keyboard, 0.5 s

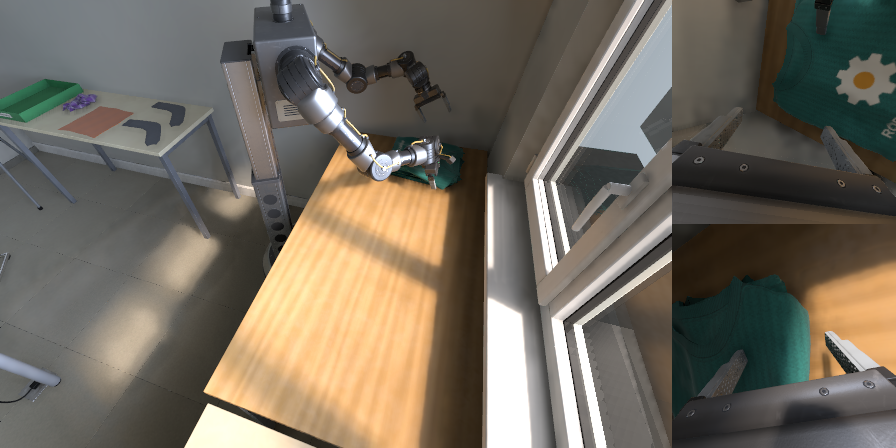R 424 907 1084, 35 92 16, -29 27 -92, 109. L 439 728 1308, 54 81 -20, -76 58 28, 110. Base. Camera 963, -3 75 66, 100 3 0

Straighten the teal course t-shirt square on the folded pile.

R> d4 f3 w9 i1 x21
